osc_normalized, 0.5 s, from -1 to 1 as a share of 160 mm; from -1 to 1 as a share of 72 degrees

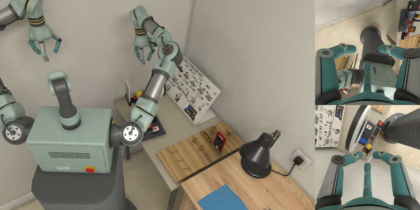R 535 -251 518, -10 -13 -99, -40 91 -8, 29, tips 0 -22 147, 19 11 146, -19 11 146. L 363 172 650, -1 0 -100, 69 -72 -1, 59, tips 0 38 139, 32 -19 139, -32 -19 139. Base. Camera -556 -273 1340, 68 -4 -73, 0 -100 6

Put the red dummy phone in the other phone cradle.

[-0.331, -0.678, -0.004, 0.023, -0.017, 0.014, 0.59, 0.000, 0.000, 0.000, 0.000, 0.000, 0.000, 0.000, 0.000, 0.000, 0.000, -0.008, 0.001, 0.000, 0.000, 0.000, 0.17, 0.000, 0.000, 0.000, 0.000, 0.000, 0.000, 0.000, 0.000, 0.000, 0.000, 0.000, 0.000]
